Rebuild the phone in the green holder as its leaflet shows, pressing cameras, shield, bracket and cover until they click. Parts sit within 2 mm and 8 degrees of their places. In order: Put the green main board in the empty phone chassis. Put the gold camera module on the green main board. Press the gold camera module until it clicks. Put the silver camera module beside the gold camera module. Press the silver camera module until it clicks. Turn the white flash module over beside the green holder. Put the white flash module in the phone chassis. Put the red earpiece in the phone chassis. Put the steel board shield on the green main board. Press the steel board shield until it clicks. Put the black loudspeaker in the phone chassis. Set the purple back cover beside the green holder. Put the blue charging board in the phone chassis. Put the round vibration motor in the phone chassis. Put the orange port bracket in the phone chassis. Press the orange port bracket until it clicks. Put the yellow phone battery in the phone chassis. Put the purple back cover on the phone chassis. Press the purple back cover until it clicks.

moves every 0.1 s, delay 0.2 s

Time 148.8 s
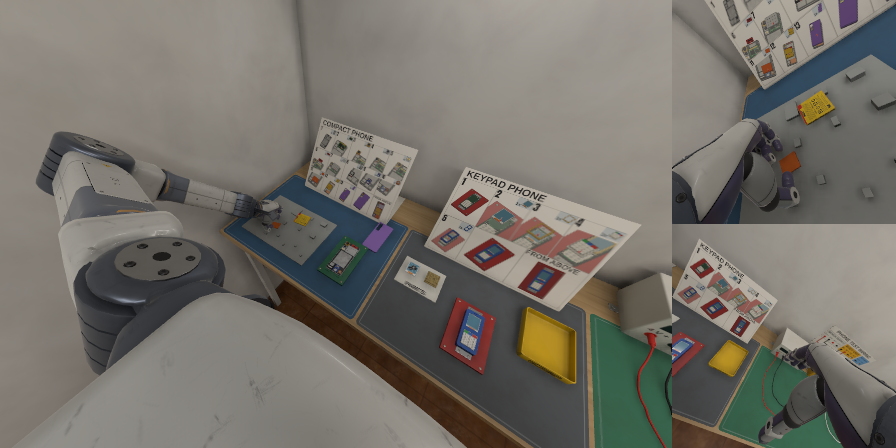C551 R639566230500600500562500578096t515488623i521606624m504606625r487607622l472604602e614566145 L441665388500600500464500407020t517477606i517429608m507456574r490460566l479461559e398554324 E539550

hold
hold
L501503500
L501507500
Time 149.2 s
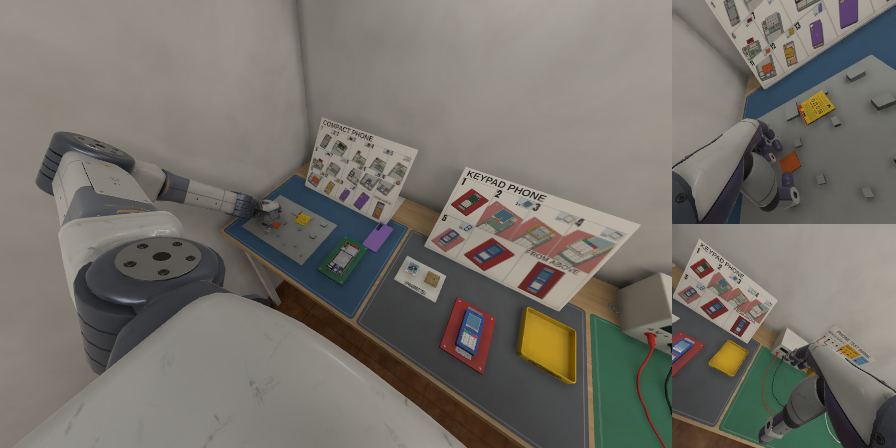C551 R639566230500600500562500578096t515488623i521606624m504606625r487607622l472604602e614566145 L441665388500600500464500407020t517477606i517429608m507456574r490460566l479461559e398554324 E539550

L500509501
L500508501
L500506500
L500504500
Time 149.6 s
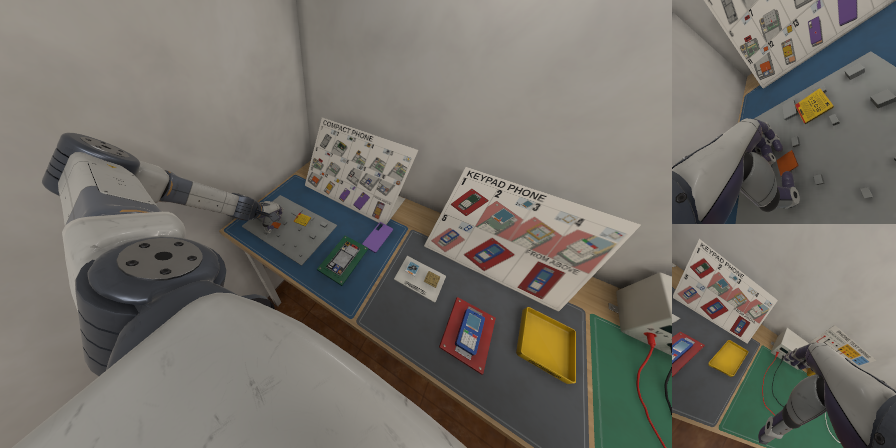C551 R639566230500600500562500578096t515488623i521606624m504606625r487607622l472604602e614566145 L441667388500600500464500407020t517477606i517429608m507456574r490460566l479461559e399556325 E539550

L500502500
L500501500
hold
hold
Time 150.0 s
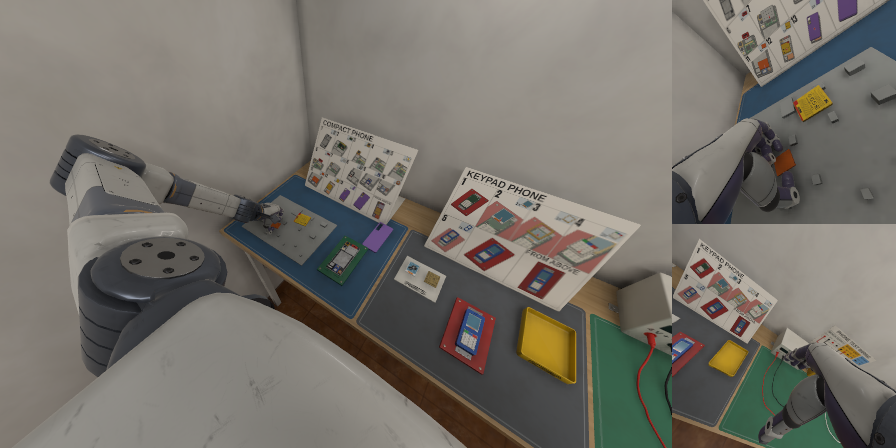C551 R639566230500600500562500578096t515488623i521606624m504606625r487607622l472604602e614566145 L441669388500600500464500407020t517477606i517429608m507456574r490460566l479461559e400557326 E539550

Lt500495500i500505500
hold
Li500505500
Lt500498500i500505500
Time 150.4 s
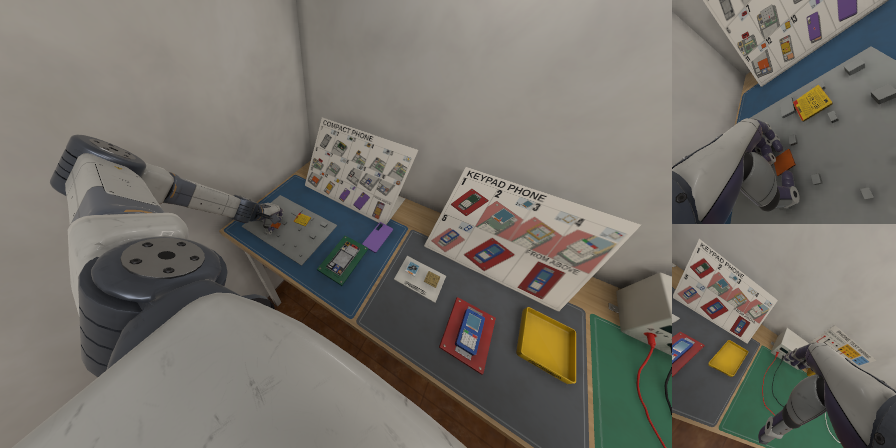C551 R639566230500600500562500578096t515488623i521606624m504606625r487607622l472604602e614566145 L441669388500600500464500407016t517475606i517432608m507456574r490460566l479461559e400557326 E539550

Li500505500
Lt500502500i500501500
Lt500499499i500502498m500500498r500499498l500500499
Lt500498499i500502498m500500497r500500497l500500497
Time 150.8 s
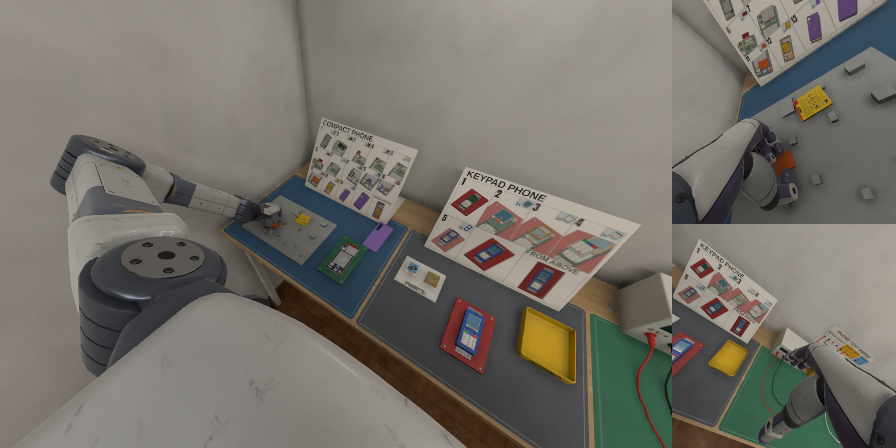C551 R639566230500600500562500578096t515488623i521606624m504606625r487607622l472604602e614566145 L441669388500600500464500407012t517473607i517436608m507456574r490460566l479461559e400557326 E539550

L500499500t501496499i501505498m500500497
L500493500m500500497r500500497
L501485500t500497499m500500497r500500497l501499498
L506475496m500500497l501499498
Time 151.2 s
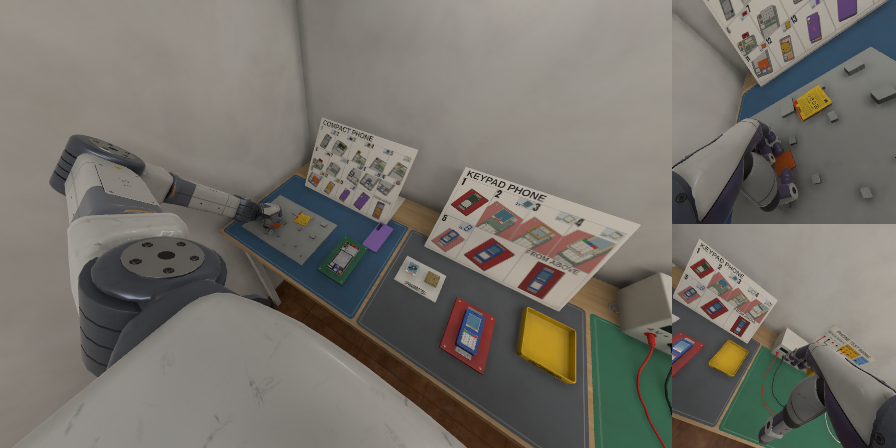C551 R639566230500600500562500578096t515488623i521606624m504606625r487607622l472604602e614566145 L441669388500600500464500407012t518473607i518435608m507456571r490460563l479460557e400557325 E539550

L514471489500502500500m500500497r500500497l500499498
L528479477500504500500
L540491467500505500500m500500497r500499498l500500498
L547497463500505499500
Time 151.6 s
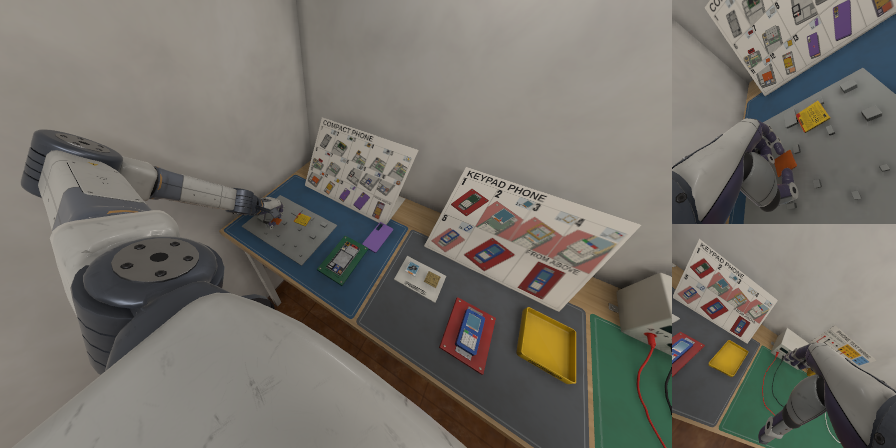C551 R639566230500600500562500578096t515488623i521606624m504606625r487607622l472604602e614566145 L446658385499600501463500407012t518473607i518436608m507456567r490460560l479459554e396552322 E539550

L548500462499505499500
L548501462499505500500m500499499r500499499l500499499
L548501461500505500500e516510517
L549500461500506500500e521511520
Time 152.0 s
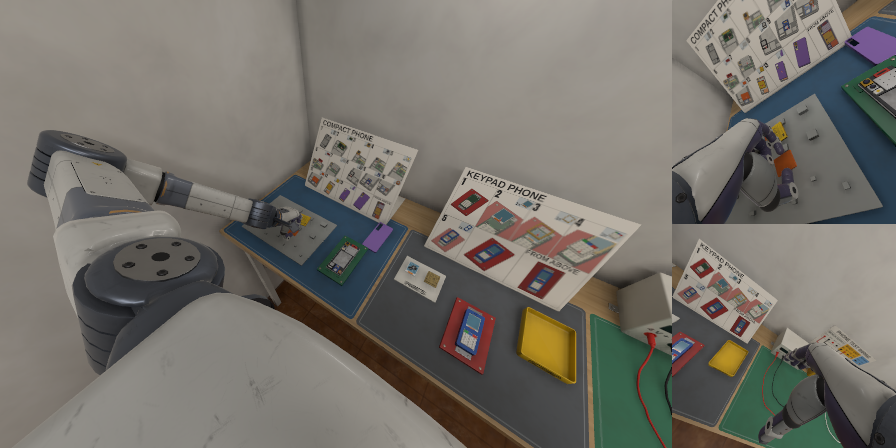C551 R639566230500600500562500578096t515488623i521606624m504606625r487607622l472604602e614566145 L465657369500600500456500410012t518473607i518436608m507456565r490459559l479459553e397553322 E539550

L548499463500506500500
L545500463500505500500
L542501466500505500500
L538503469499504500500
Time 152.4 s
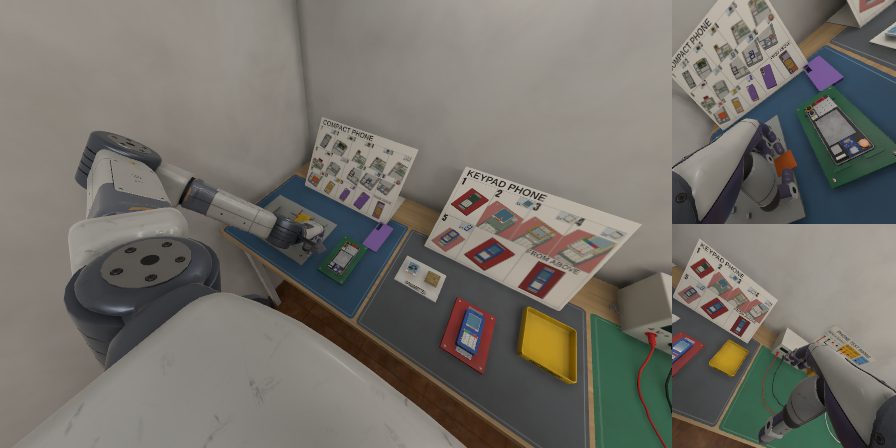C551 R639565230500600500562500578096t515488623i521606624m504606625r487607622l472604602e614565145 L486657353500600501449501414012t518473607i518436608m507455564r490459558l478458552e405558330 E539550

L532504475499504500500
L522510482e525513512
L514515489500502499500
L507515495
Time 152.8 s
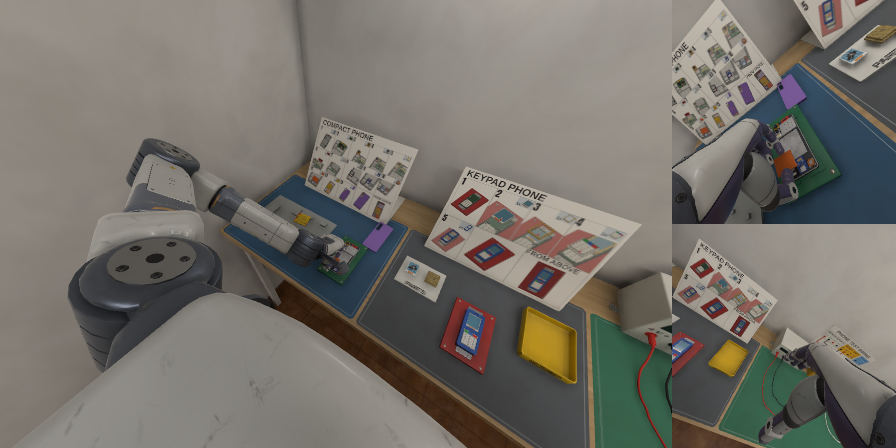C551 R639565230500600500562500578096t515488623i521606624m504606625r487607622l472604602e614565145 L501658341500600500444500417012t518473607i518436608m507455564r490459558l478458552e417565337 E539550

L502512498500500500500
L499507500
hold
hold
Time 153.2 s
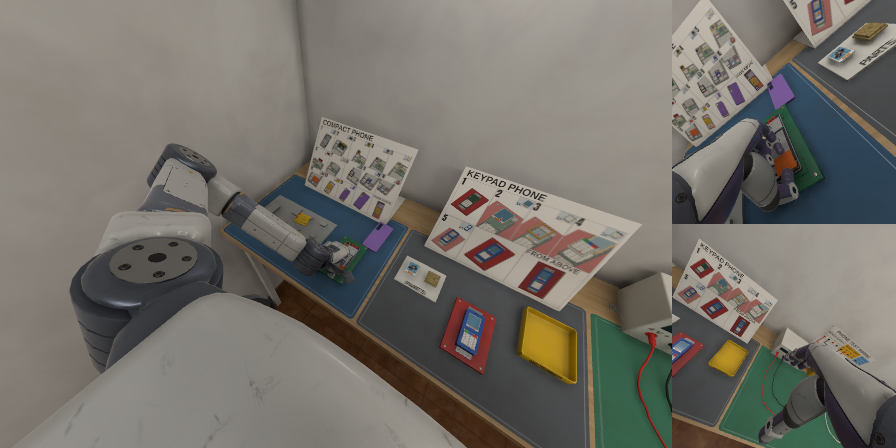C551 R639565230500600500562500578096t515488623i521606624m504606625r487607622l472604602e614565145 L503664338500600500443500418012t518473607i518436608m507455564r490459558l478458552e423569340 E539550

Lt499497497i500504499r500499499
hold
L500501500499500500500
L500502500497500500500
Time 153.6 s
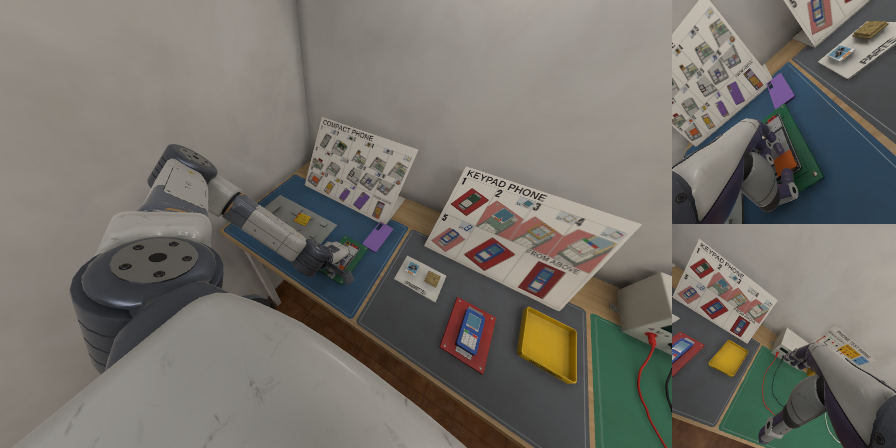C551 R639565230500600500562500578096t515488623i521606624m504606625r487607622l472604602e614565145 L503664339500600500443500418012t517473607i517435608m507455564r490458557l478458552e423569340 E539550

L500503501496500499500
L500502501497500499500
L500502500
L500502500499500500500
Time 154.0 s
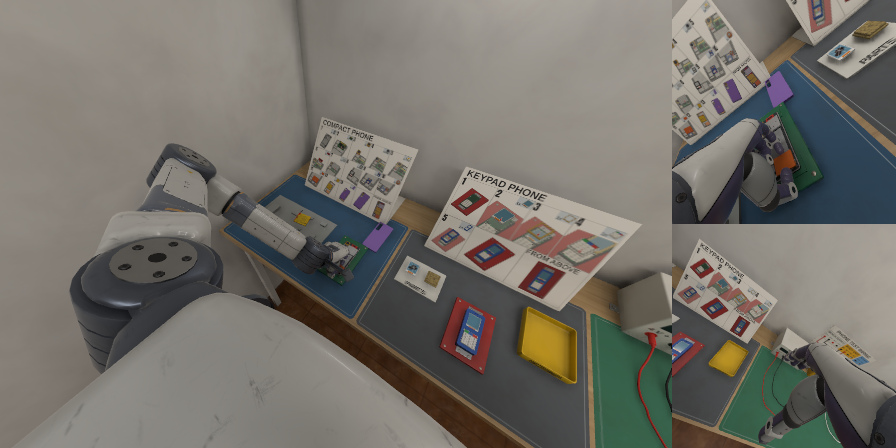C551 R639565230500600500562500578096t515488623i521606624m504606625r487607622l472604602e614565145 L503665339501600496443497418012t517472606i517435609m507455564r490458557l478458552e423569340 E539550

L500502500
L500502501
hold
hold
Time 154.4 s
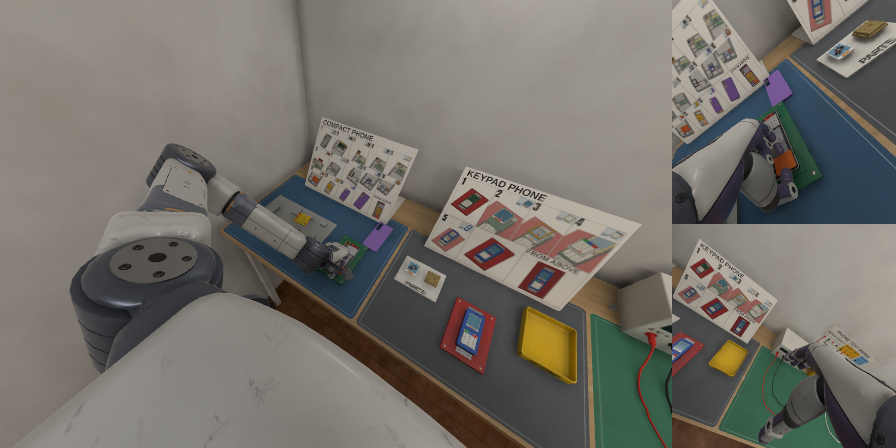C551 R639565230500600500562500578096t515488623i521606624m504606625r487607622l472604602e614565145 L503666339501600495443496418012t517472606i517435609m507455564r490458557l478458552e423569340 E539550

L500500500
hold
hold
hold
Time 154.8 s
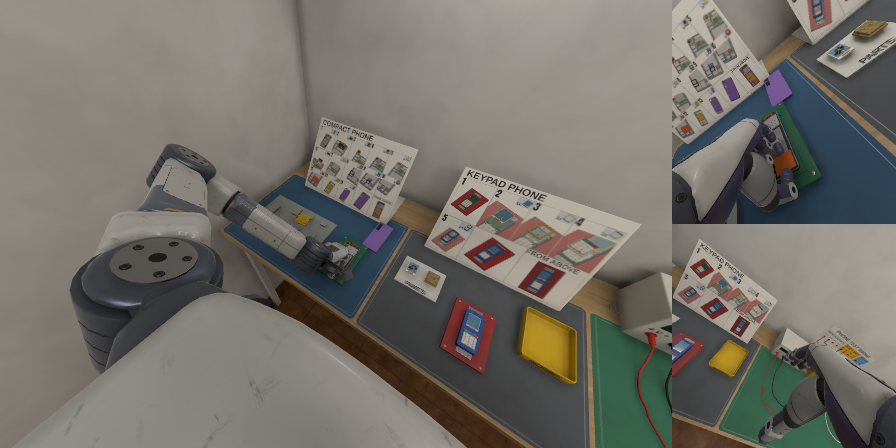C551 R639565230500600500562500578096t515488623i521606624m504606625r487607622l472604602e614565145 L503666339501600495443497418012t517472606i517435609m507455564r490458557l478458552e422569340 E539550

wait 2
Lt500499499i501503499
Lt500499500i500501500
Lt500502500i500498500
Lt499505501i499495500
Lt499505500
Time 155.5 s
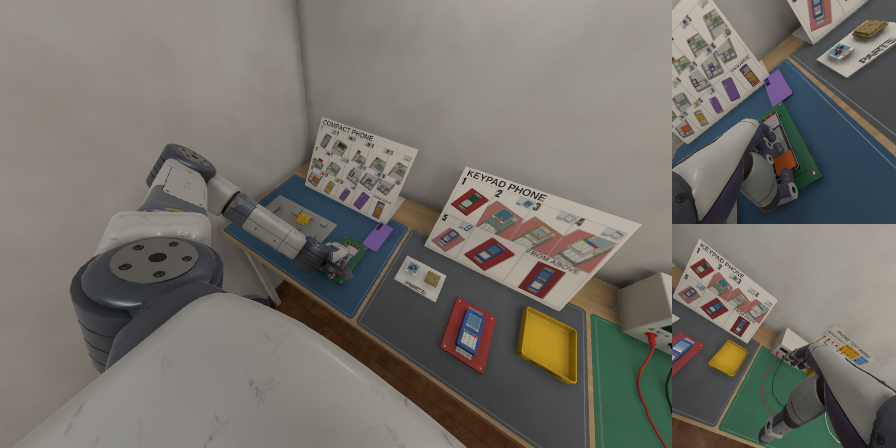C551 R639565230500600500562500578096t515488623i521606624m504606625r487607622l472604602e614565145 L503666339501600495443496418012t517472607i517435609m507455564r490458557l478458552e422569340 E539550

Lt500503500i500496500m500501504r500502502l500501502
Li500498499m500500506r500501504l501503503
Lm500500506l501502504
Lm500500505r500500502l500500502
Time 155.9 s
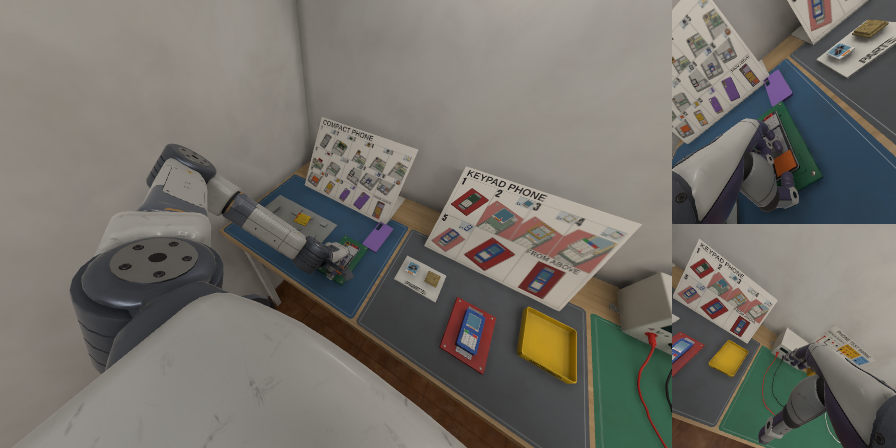C551 R639565230500600500562500578096t515488623i521606624m504606625r487607622l472604602e614565145 L503666338501600495443496418019t517477607i517430609m507456566r490459558l478459553e422569339 E539550

L500499500m500501504r500500502l500500502
L500498501r500500502l500500502
L498497501
Lr500500502l500500502
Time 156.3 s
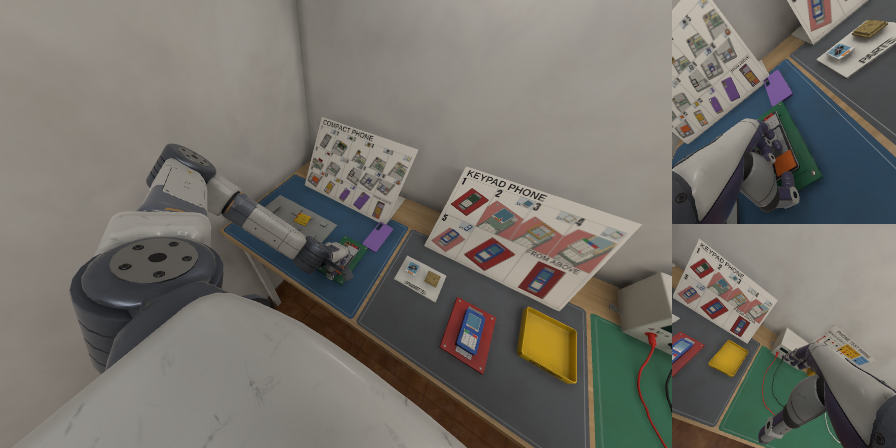C551 R639565230500600500562500578096t515488623i521606624m504606625r487607622l472604602e614565145 L503665338501600495443496418020t517477607i517429608m507456573r490459562l478460556e422569339 E539550

L499499500r500500502
hold
Lr500500502l501500501
Lr500501501
Lt501489500i501510500r500501501
Lt500497499i500503499
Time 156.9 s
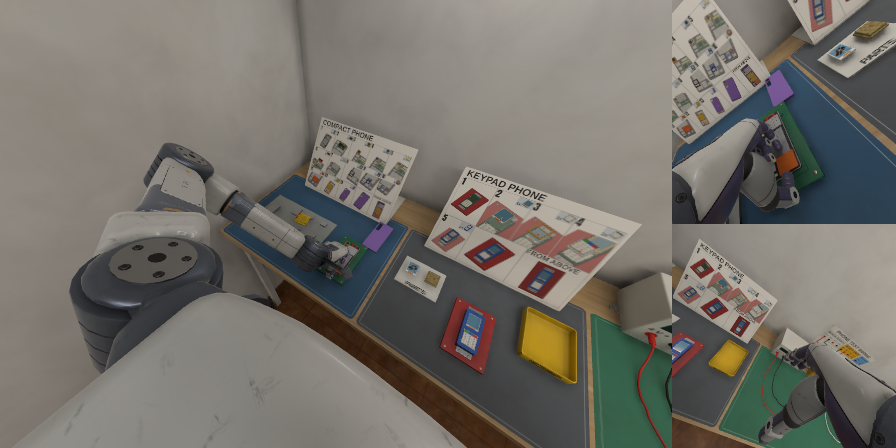C551 R639565230500600500562500578096t515488623i521606624m504606625r487607622l472604602e614565145 L503665339501600495443496418019t517477607i517429608m507457574r490459565l478461559e422568339 E539550

Lt500497500i500504500
Lt500500499i501505500
Lt500499500i500504500
Lt500498500i500504500
